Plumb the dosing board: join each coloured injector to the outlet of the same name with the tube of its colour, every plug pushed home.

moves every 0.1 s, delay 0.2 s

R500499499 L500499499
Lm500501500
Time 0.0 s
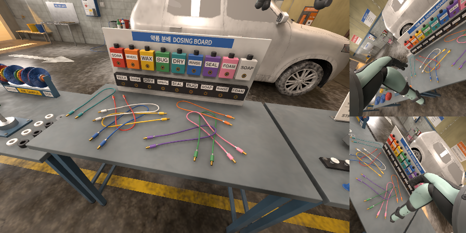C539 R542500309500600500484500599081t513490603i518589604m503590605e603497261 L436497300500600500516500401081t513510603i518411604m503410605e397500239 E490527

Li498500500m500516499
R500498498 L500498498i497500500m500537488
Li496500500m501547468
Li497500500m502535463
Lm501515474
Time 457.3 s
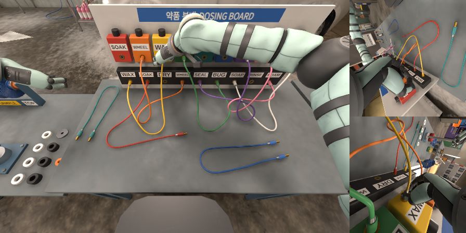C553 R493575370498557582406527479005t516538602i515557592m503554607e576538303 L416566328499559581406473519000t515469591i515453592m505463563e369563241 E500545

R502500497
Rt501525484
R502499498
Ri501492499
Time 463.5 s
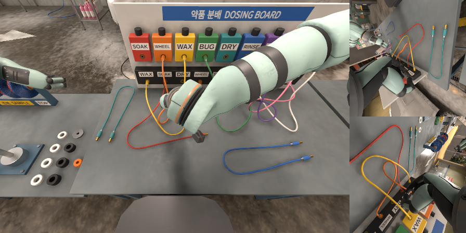C554 R506580319541558571409527530000t515532590i516548592m505536562e577521297 L416566327499559581406473519000t515469591i515453592m505463563e369563239 E500545

R513519488500520500500
R513519490499520500500
R513521491499521500500
R513521493500520501500
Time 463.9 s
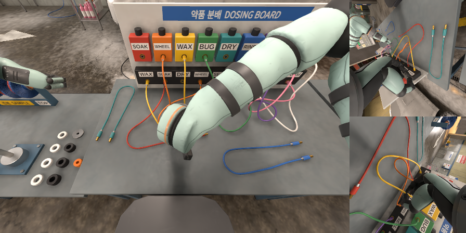C554 R513589314560558555422527557000t515532590i516548592m505536562e565520298 L416566327499559581406473519000t515469591i515453592m505463563e369563239 E500545

R512522494500520501500
R511524495499520501500
R510524498500520501500
R509523499500518500500
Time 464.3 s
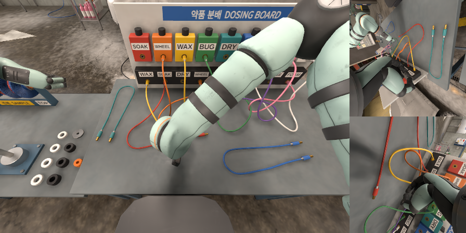C554 R519601310575559531446527580000t515532590i516548592m505536562e555520298 L416566327499559581406473519000t515469591i515453592m505463563e369563239 E500545

R507521499499512500500
R506517500500506501500
R505511500500502501500
R503507499
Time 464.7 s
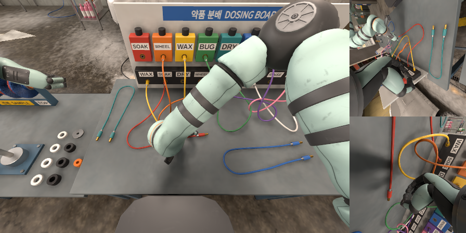C554 R523611309580559513466527590000t515532590i516548592m505536562e548525299 L416566327499559581406473519000t515469591i515453592m505463563e369563239 E500545

R502502499500500500500
R501499499
hold
hold
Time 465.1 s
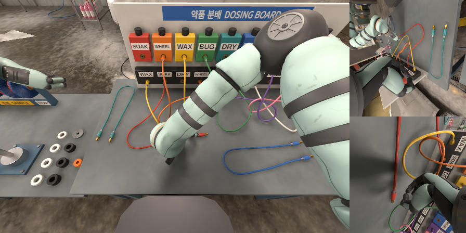C554 R523614309580559512467527590000t515532590i516548592m505536562e547528300 L416566327499559581406473519000t515469591i515453592m505463563e369563239 E500545

Rt499485511m500496504
Rm500500508
Rt499487509m499503511
Rt499492505m499504511
Rt499495503m499503509
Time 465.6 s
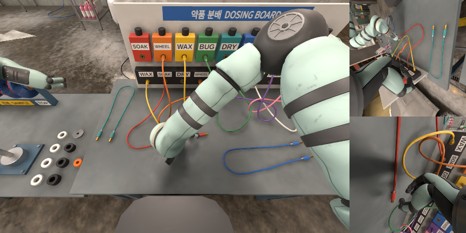C554 R523614309580559512466527590007t514521599i516548592m505534567e547528300 L416566327499559581406473519000t515469591i515453592m505463563e369563239 E500545

R501499499t499496502m500501508
Rt499497501m500501507
Rm500501507
Rm500502507
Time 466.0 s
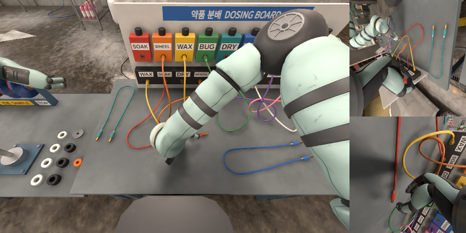C554 R523614310580559512466527590018t513512604i516548592m504538580e547528300 L416566327499559581406473519000t515469591i515453592m505463563e369563239 E500545

Rm500502507
Rm500502507
Rm500503507
R501499499m500503507
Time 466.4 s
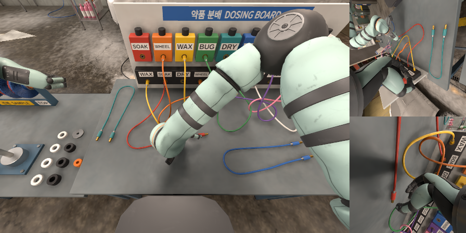C554 R523614309580559512466527590020t512511604i516548592m504539589e547528300 L416566327499559581406473519000t515469591i515453592m505463563e369563239 E500545

R502501499m500504506
R503504500m500504506
R504508500m499505506e503510503
R505510500500499500500m499505506e505513504
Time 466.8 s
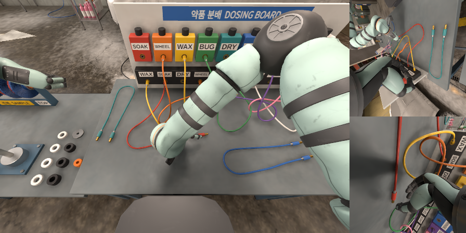C554 R524615310580559512466527590022t512511604i516548592m504542597e547529300 L416566327499559581406473519000t515469591i515453592m505463563e369563239 E500545

R506510500m500504505
R506510500
R505508500m500501501
R504507499
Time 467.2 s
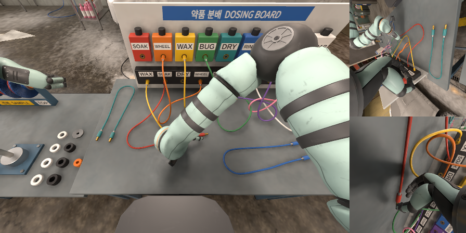C554 R525619310580559512466527590025t512511604i516548592m503548604e549533301 L416566327499559581406473519000t515469591i515453592m505463563e369563239 E500545

R504505499
R503503500
hold
hold
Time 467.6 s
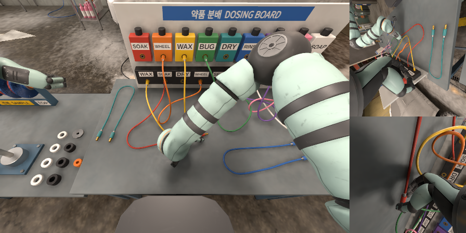C554 R527623310580559513466527590025t512511604i516548592m503549605e549536302 L416566327499559581406473519000t515469591i515453592m505463563e369563239 E500545

Rt500512500
Rt501524499
Rt503529495
Rt504528493
Rt505531487
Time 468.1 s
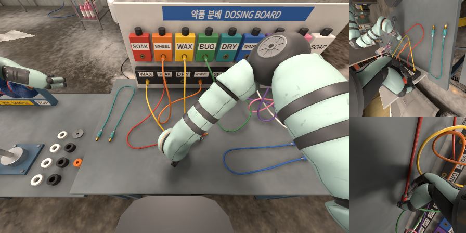C554 R527623310580559513466527590015t512521605i516548592m503549605e549536302 L416566327499559581406473519000t515469591i515453592m505463563e369563239 E500545

Rt505534482m501498499
Rt504532481i500496499m501495498
Ri501494498m501491496
Rt503529483i501493498m501489496
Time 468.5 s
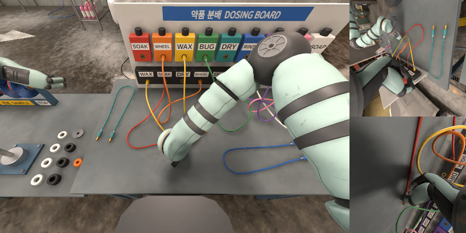C554 R527623310580559513466527590006t514534604i515552593m503553606e549536302 L416566327499559581406473519000t515469591i515453592m505463563e369563239 E500545

hold
hold
R500488499500497500500
R498473498500494500500
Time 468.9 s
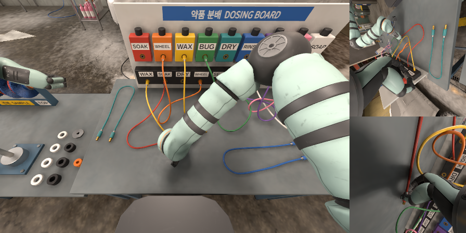C554 R527623310580559513466527590006t514535604i515553593m503553606e549536302 L416566327499559581406473519000t515469591i515453592m505463563e369563239 E500545

R497459497500489501500
R496449496500483500500e523467493
R493446498501481500500
R488448503501481500500
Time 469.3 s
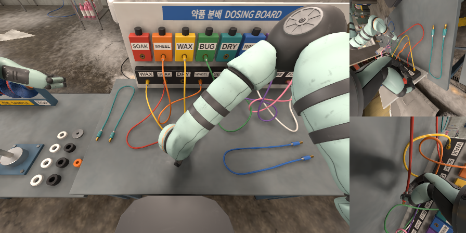C554 R526610310577560523454527584006t514535603i515553593m503553607e553527300 L416566327499559581406473519000t515469591i515453592m505463563e369563238 E500545

R480454510500481499500
R472462516500481499500
R466470522500480500500
R462477525501480500500
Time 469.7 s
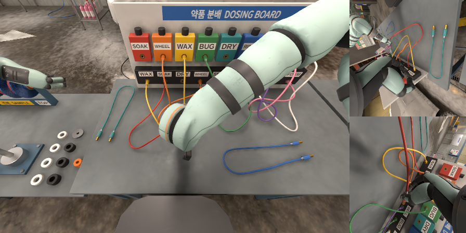C554 R520591313568560542434527570006t515535603i515554593m503553607e564515296 L416566327499559581406473519000t515469591i515453592m505463563e369563239 E500545

R461482526501481500500
R460484526500480501500
R460484527500480501500
R461484527501480501500
